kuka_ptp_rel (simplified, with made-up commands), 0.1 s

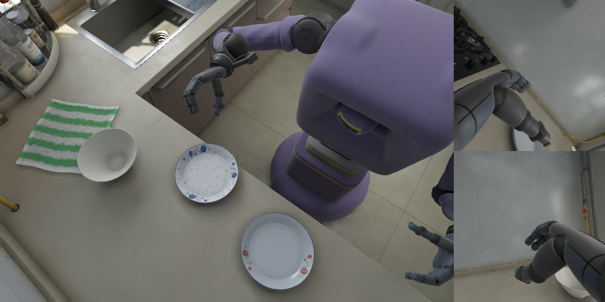R joints 32 63 7 139 36 -58 87, 532 -315 302, 72 53 -46, 69 -48 53, 46, tips 17 10 106, 26 72 107, 7 72 107. L joints 17 19 17 140 55 -59 83, 504 239 217, 43 -90 5, -90 -42 9, 83, tips 17 11 104, 26 -92 107, 7 -92 107. Torso joints 215. Camera 791 -25 846, -33 -29 -90, -62 79 -3

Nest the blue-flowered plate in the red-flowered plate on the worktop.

R: PTP_REL {A1 -6.44, A2 0.45, A3 4.14, A4 0.05, A5 1.67, A6 3.08, A7 -5.13}
R: GRIP(35.4)
R: SET_thumb({thumb_x 1.0, thumb_y 11.6, thumb_z -0.9})
R: SET_index({index_x 0.0, index_y -8.8, index_z -1.0})
R: SET_middle({middle_x 0.0, middle_y -4.8, middle_z 0.0})
